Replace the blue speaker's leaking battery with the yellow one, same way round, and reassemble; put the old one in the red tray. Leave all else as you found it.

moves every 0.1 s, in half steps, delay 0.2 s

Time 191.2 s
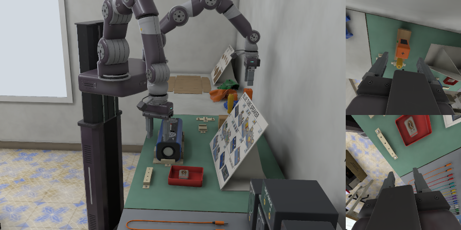C519 R490619539500600500592500460052e473500564 L600608689500600500495500400080e546506690

L498498501
L499512503
L502534504
L502556504502502499500
L501572502
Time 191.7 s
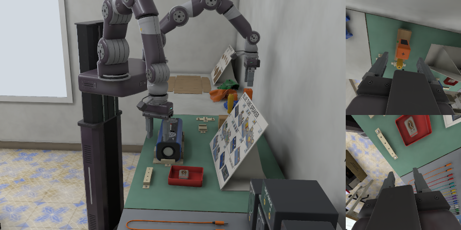C519 R490619539500600500592500460052e473500564 L600610690500600500495500400080e546506691

L500576500
L500574500
L498564501
L498548501
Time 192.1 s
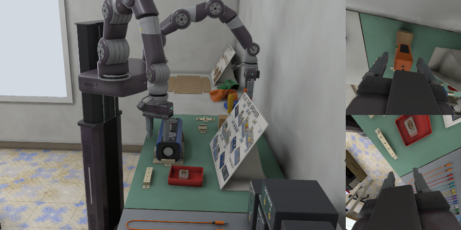C519 R490619539500600500592500460052e473500564 L601623690500600500494500400080e551515690

L498528501
L498512501
hold
hold
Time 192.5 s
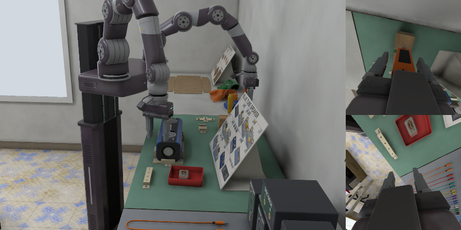C519 R490619539500600500592500460052e473499564 L601634690500600501494501400080e555523690

L497496499500500500460
L497498499500500500460
L498498501500500500460
L498498501500500500460
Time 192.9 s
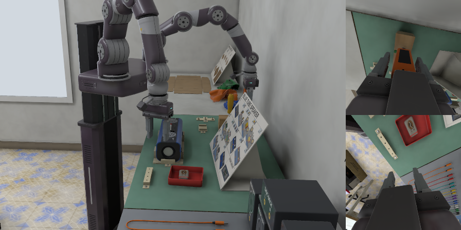C519 R490619539500600500592500460052e473499564 L601634690500600501494501400056e555523690

L498498501500500500490
L498498501500500500490
L498498501500500500490
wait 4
R513496520504500498540 L498476501
R529494541509500495540 L498450501
R546490564513500495534 L498424501
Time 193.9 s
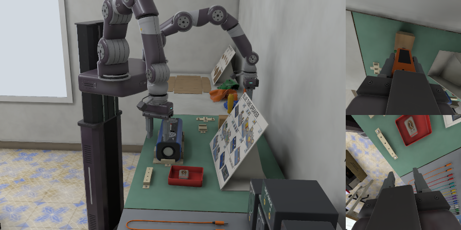C519 R490619539500600500592500460052e473499564 L601634690500600500494500400046e555523690

R558488580517500493500 L496408500
R565488590519500492500 L497402499
R567488593520500491500 L495402496500498500500
R570486594521500488500 L482408480500488500500
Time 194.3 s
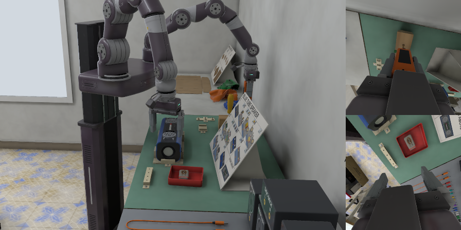C519 R500618551503600508592501460094e477498569 L601621690500600501494501400046e550514690

R570486594521500488500 L467414461498476501500
R569486592522500490500 L450432438498464501500
R567486593522500490500 L439450422498454501500
R569484592521500488500 L431462412500448500500
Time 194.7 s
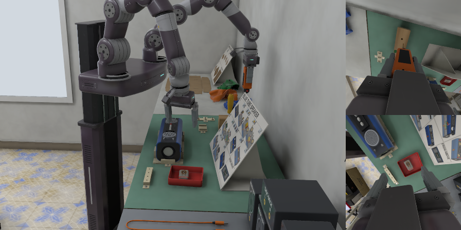C519 R515615570509597521592500460094e483498577 L598603686501600500502500400046e542502688

R569484592521500488500 L431466412500448500500
R570484594522500490500 L431466412498448501500
R570484594522500490500 L431466412498448501500
R567484589521502488500 L431466412498448501500
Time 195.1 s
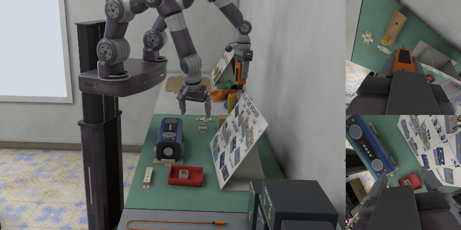C519 R529613589514593534592500460094e488500584 L585594669501600501536500407046e531492680

R560486581519502489500 L432470414496448502500
R546488564516500491500 L434492417493450504500
R531490544511500494500 L437520423489456508500
R515494524507500496500 L445538430476464515500
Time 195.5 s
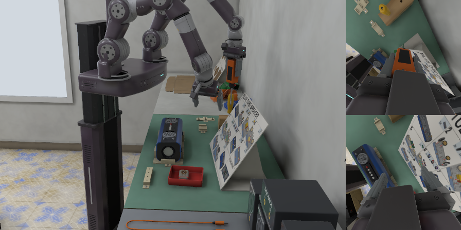C519 R543610607520587546592500460094e494503591 L572588652501600500567500426046e521486673

L452544437464470522500
L459542445461474524500
L464536451461476521500
L473526463468480517500
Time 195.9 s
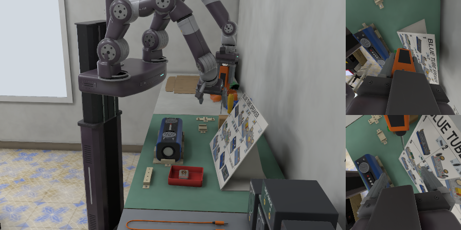C519 R548609613521584550592500460094e495505593 L560595637492599485585499447046e522488669

L481516474479486512500
L491506487489492506500
hold
hold
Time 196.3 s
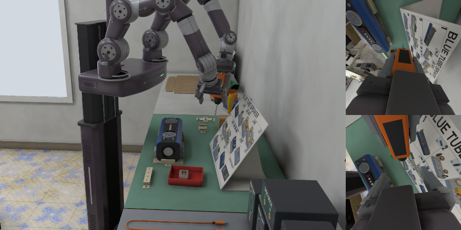C519 R548609613522584550592500460094e495505593 L555602629484592464591500459046e526493669

hold
hold
B496500500
B484502500
L495496503497500499500 B467504499
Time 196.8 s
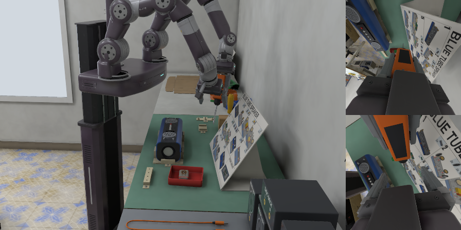C519 R548609613522584550592500460094e495505593 L555602628483591462592500461046e527493669

R489494506 B454505499
B449505499
B452505500
B462505500
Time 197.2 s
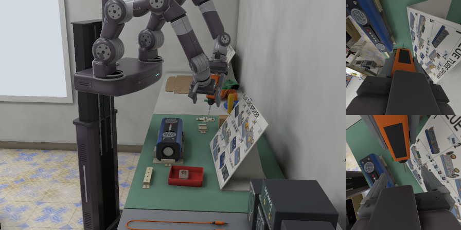C519 R538610618521584550592500460094e484504599 L545603633483591461592500460046e516493675

L514502492501500502500 B478503500
L514502492
hold
hold
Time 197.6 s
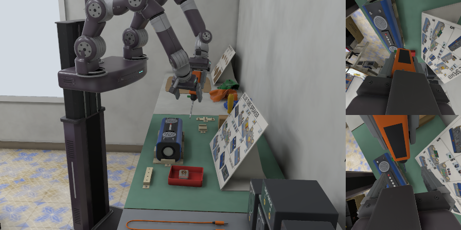C519 R522608627522584550592499460094e471505606 L529601643484591461592499460046e503494683

L494496501
hold
hold
hold
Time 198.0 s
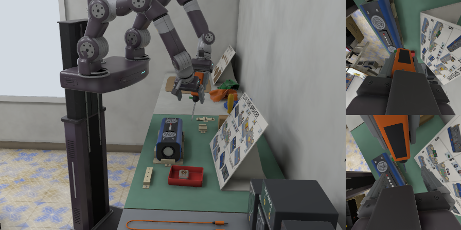C519 R525610626522584550592500460094e471505606 L532603641483591461592500460046e503493683

hold
hold
hold
R513500516
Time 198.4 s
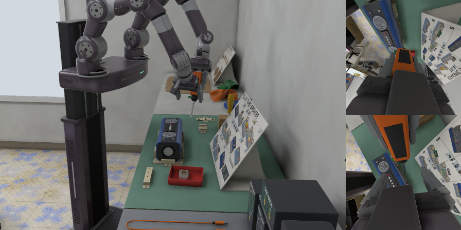C519 R524609627522584550592500460094e471505606 L531602642483591461592500460046e503493683

R529506532
R537514546
R533518548
R526514536
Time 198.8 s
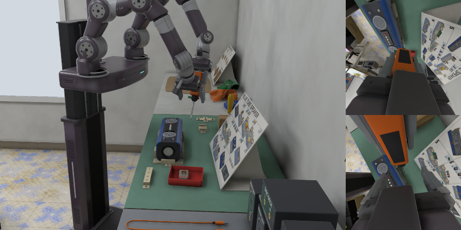C519 R527610629522584550592500460094e473506608 L531602642483591461592500460046e503493683

R521508521
R518502504
R516500496
R512498493
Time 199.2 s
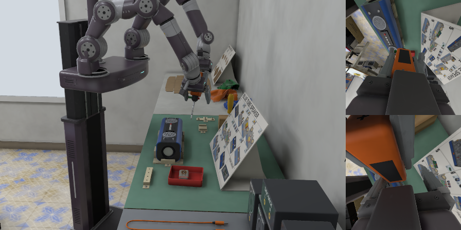C519 R533613637521584550592500460094e478510612 L531602642483591461592500460046e503493683

R505498497
hold
hold
hold
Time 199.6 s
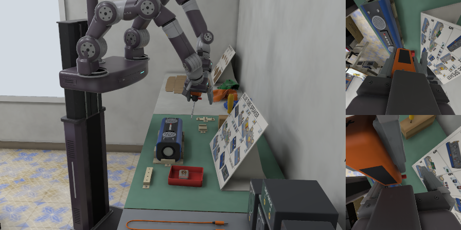C519 R536613636521584550592500460094e479512612 L531602642484591461592500461046e503493683

R482496501
R465490494
R457478467
R456468437 L496496497
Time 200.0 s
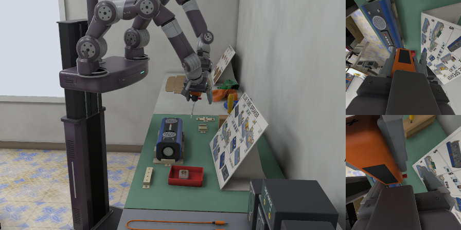C519 R534613636522584550592500460094e479511612 L531602642483591461592500460046e503493683

R449476416495500503500 L488498482505500497500
R438490408489500506500 L477500462511500494500
R428504407484500509500 L463502441517500493500
R424512407482498508500 L454502425520500491500
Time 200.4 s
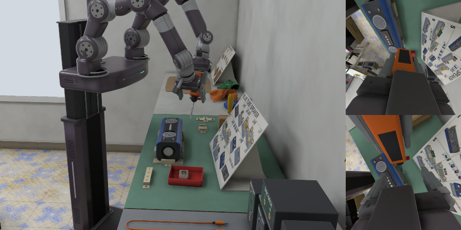C519 R524608623522585548592499460094e472505606 L530602640484592464592500460046e502493682

R422516408480498509500 L451500415524500489500
R423516410480500509500 L450500413523500487500
R423516410481500511500 L448502414524500489500
R423518410481500511500 L449502416522500490500
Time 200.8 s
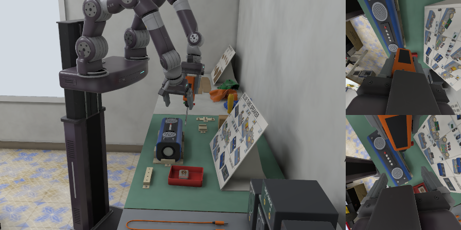C519 R509611604517591538592499460094e465501599 L521604624491597479592500460046e495493670

R424516412478500510500 L453500419522498490500
R424516412478500510500 L457500426519498489500
R424516412480498509500 L466498443514500492500
R422516413481498511500 L475498463509500495500
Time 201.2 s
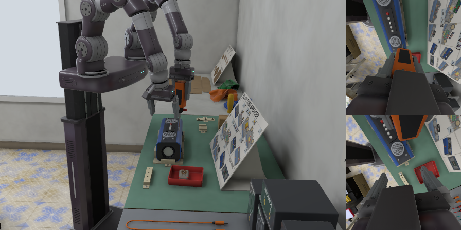C519 R494615585512596525592499460094e459500592 L510605606498600496592500460046e488498655

R422514413479500512500 L489498483
R425514413478500510500
R429514416480500509500
R432512423482500508500
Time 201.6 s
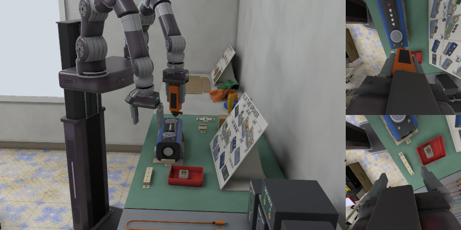C519 R478618566506599513592500460094e453500584 L506605599501600502592500460046e483503647

R446508439483500507500
R462506459488500507500
R480502481
hold
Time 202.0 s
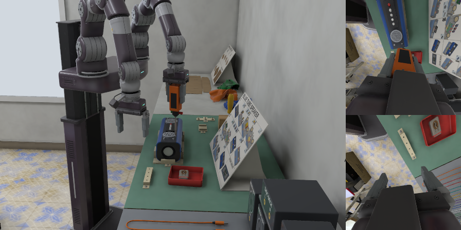C519 R466621552502600502592499460094e448501578 L506605599501600502592500460046e484503648

R498498501
hold
hold
hold
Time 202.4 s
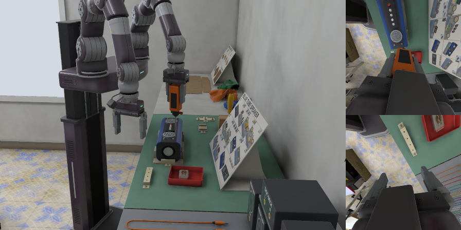C519 R465621550500600500592500460094e447502577 L506605599501600502592500460046e484503648

L497496504
R500496504
L498496505
hold
R497498504
hold
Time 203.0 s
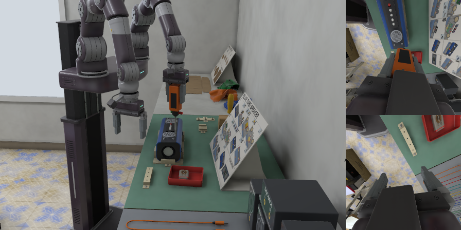C519 R465621550500600500592500460094e447502577 L506605599501600502592500460046e484503648

L494498501
R499498503 L487504498
L485510497
L490514499
L496514502
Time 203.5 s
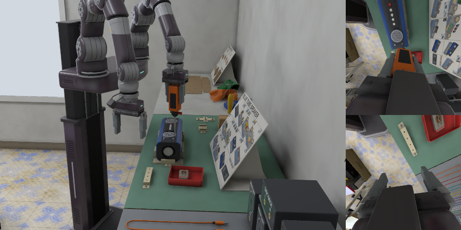C519 R465621550500600500592500460094e447502577 L505606599501600502592500460046e483503647

L499512503
L499506503
L497504504
hold
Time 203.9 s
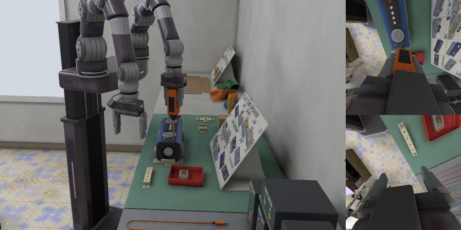C519 R465621550500600500592500460094e447502577 L504609598501600502592500460046e483505646

hold
hold
hold
hold
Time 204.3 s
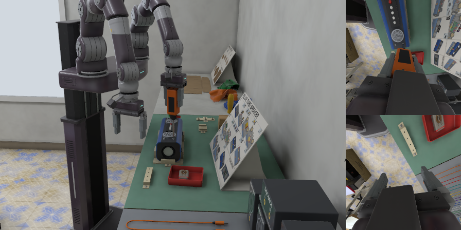C519 R465621550500600500592500460094e447502577 L504609598502600502592499460046e483505646

L500508504
L500510504
hold
L497510504
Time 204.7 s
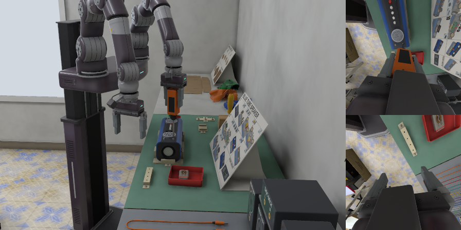C519 R465621550500600500592500460094e447502577 L504609598501600502592500460046e483505646

hold
L497512504
hold
hold
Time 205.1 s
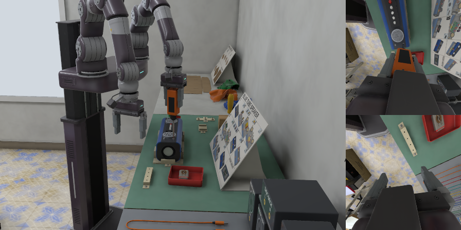C519 R465621550500600500592500460094e447502577 L504609598501600502592500460046e483505645

hold
hold
hold
hold
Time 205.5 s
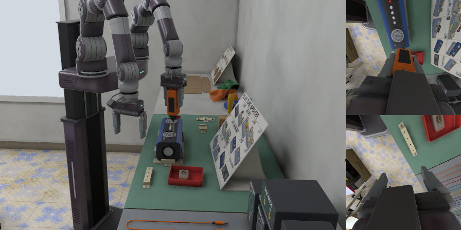C519 R465621550500600500592500460094e447502577 L504609598502600502592499460046e483505645

L500512504
hold
hold
hold
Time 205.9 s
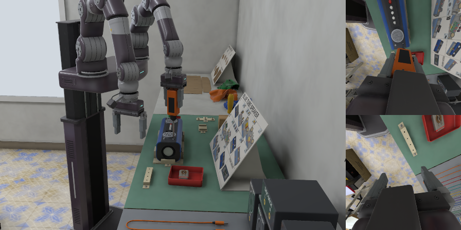C519 R465621550500600500592500460094e447502577 L504610598501600502592500460046e483505645

hold
hold
L498512505
hold
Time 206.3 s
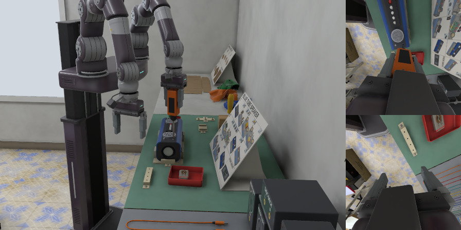C519 R465621550500600500592500460094e447502577 L504610598501600502592500460046e483506645

hold
hold
hold
L499512503
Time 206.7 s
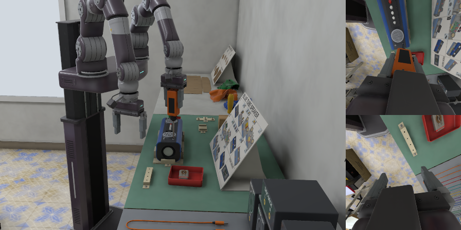C519 R465621550500600500592500460094e447502577 L504610598501600502592500460046e483506645

hold
hold
hold
hold
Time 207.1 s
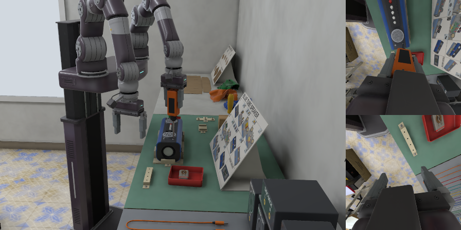C519 R464621550500600500592500460094e447502577 L504610598501600502592500461046e483506645

hold
hold
hold
hold
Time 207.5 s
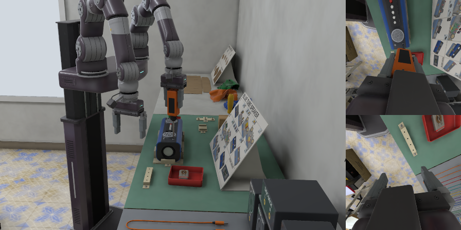C519 R464621550500600500592500460094e447502577 L504610598501600502593500462046e483506645

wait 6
L498514505
L498512505
hold
hold
hold
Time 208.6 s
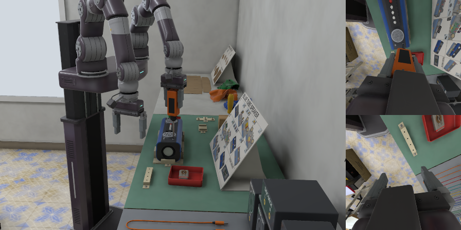C519 R465621550500600500592500460094e447502577 L504610598501600502592500461046e483506645

L498510505500500500500
L498506505500496500500
L500504504500494500500
L500500504500492500500
L497488504
L496476505
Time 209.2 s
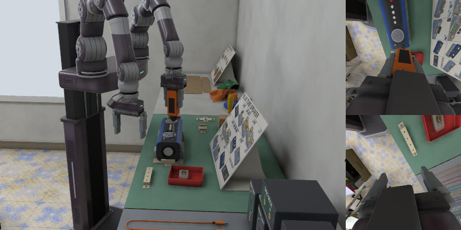C519 R465621550500600500592500460094e447502577 L504610598501600502593500463046e483506645

L491470505500502500500
L482476508
L466486509500506500500
L458494512500508500500
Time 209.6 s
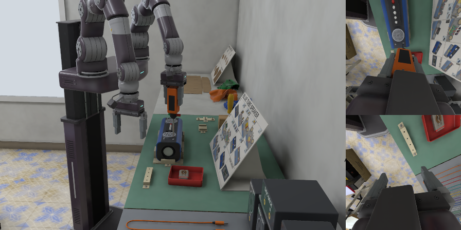C519 R465621550500600500592500460094e447502577 L504607598501600502594500466046e482503647

L460498511500508500500
L473498508
L485498506
hold
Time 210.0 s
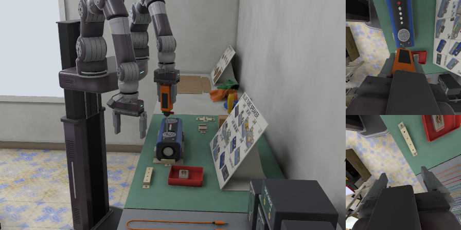C519 R465621550500600500592500460094e447502577 L497606600501600502592499461046e478500648

hold
hold
hold
L496500497
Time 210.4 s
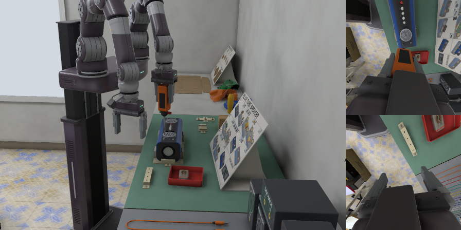C519 R465621550500600500592500460094e447502577 L495606600501600502592500460046e477500648

L493506492
L494510494
L497514499500502500500
L499512503
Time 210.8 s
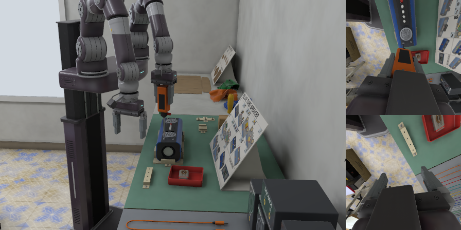C519 R465621550500600500592500460094e447502577 L494607599501600502592500461046e477501647

L499510503
L499506503
hold
hold
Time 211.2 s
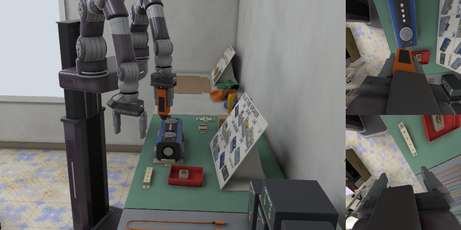C519 R465621550500600500592500460094e447502577 L494609599501600502592500460046e478503646

hold
hold
L497508504
L497510504
